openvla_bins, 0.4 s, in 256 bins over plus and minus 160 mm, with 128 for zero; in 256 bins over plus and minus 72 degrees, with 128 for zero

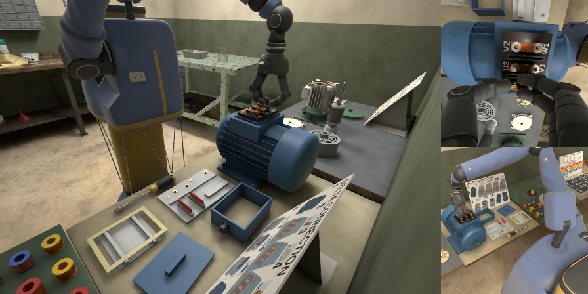R 172 -155 792, -3 86 51, -73 -36 58, 9, tips 0 -17 159, 15 14 160, -15 15 160. Camera 534, 2 -86 -51

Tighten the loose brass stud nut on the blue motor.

133 128 127 130 57 86 15 128 128 128 128 128 128 128 128 128
